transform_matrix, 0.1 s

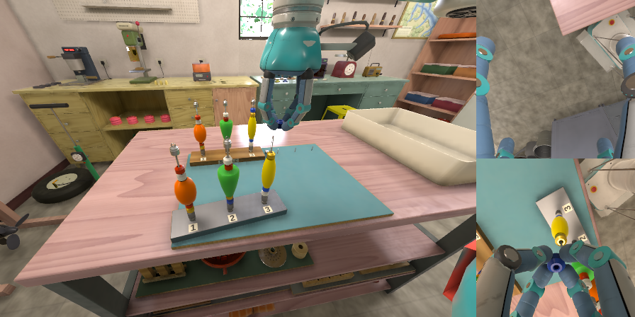R 340 -249 237, -1 0 -100, -2 100 0, 13, tips 0 -13 123, 14 0 123, 0 14 123, -13 0 123. L 476 258 403, 0 0 -100, 0 -100 0, 126, tips 0 73 123, 73 0 123, 0 -73 123, -73 0 123. Base. Head -32 34. Camera 152 -46 341, 70 -43 -57, -52 -85 0
right matrix: -1.000 -0.016 -0.009 0.340 -0.016 1.000 -0.005 -0.249 0.009 -0.005 -1.000 0.237; gripper: 0.013; thumb: 0.000 -0.013 0.123; index: 0.014 0.000 0.123; middle: 0.000 0.014 0.123; ring: -0.013 0.000 0.123
left matrix: 1.000 0.003 -0.003 0.476 0.003 -1.000 0.000 0.258 -0.003 0.000 -1.000 0.403; gripper: 0.126; thumb: 0.000 0.073 0.123; index: 0.073 0.000 0.123; middle: 0.000 -0.073 0.123; ring: -0.073 0.000 0.123
base: 0.000 0.000 0.000
head: -0.551 0.601

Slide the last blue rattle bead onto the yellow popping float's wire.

right matrix: -1.000 -0.015 -0.008 0.342 -0.015 1.000 -0.002 -0.238 0.008 -0.001 -1.000 0.237; gripper: 0.010; thumb: 0.000 -0.012 0.122; index: 0.012 0.000 0.123; middle: 0.000 0.012 0.123; ring: -0.010 0.000 0.122
left matrix: 1.000 0.003 -0.004 0.476 0.003 -1.000 0.000 0.258 -0.004 0.000 -1.000 0.403
head: -0.549 0.601
